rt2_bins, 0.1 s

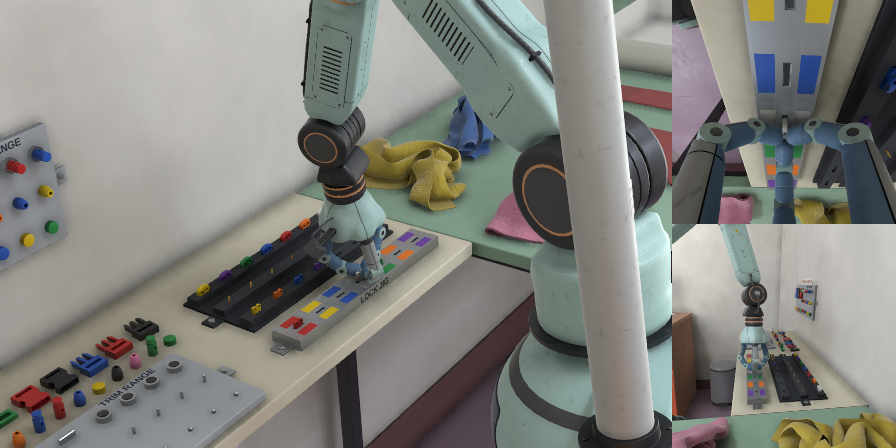R 335 -275 24, -6 -20 -98, 70 -70 10, 2, tips 0 -9 133, 9 6 133, -6 4 132. Base. Camera -176 1067 855, 34 -82 -46, -94 -34 -7

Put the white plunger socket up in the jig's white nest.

0 128 128 127 128 128 128 255 128 128 128 128 128 128 128 128 128 128 128 128
